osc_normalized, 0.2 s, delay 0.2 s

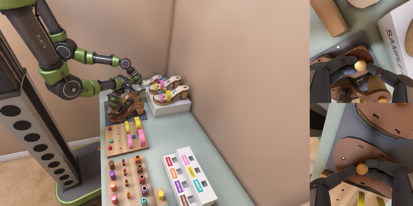R 324 -73 838, 0 0 -100, 93 36 0, 17, tips 0 -18 128, 12 16 130, -12 16 130. L 506 26 894, 0 1 -100, 72 -69 -1, 16, tips 0 17 128, 12 -17 130, -12 -16 130. Base. Camera 188 -795 1539, 39 66 -64, 88 -47 5

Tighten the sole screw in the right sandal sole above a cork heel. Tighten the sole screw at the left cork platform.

[0.002, 0.005, -0.003, -0.003, 0.001, -0.617, 1.00, 0.000, 0.000, 0.000, 0.000, 0.000, 0.000, 0.000, 0.000, 0.000, -0.005, -0.003, -0.003, 0.001, 0.004, -0.624, 1.00, 0.000, 0.000, 0.000, 0.000, 0.010, -0.003, 0.000, 0.009, 0.000, 0.000, 0.000, 0.000]
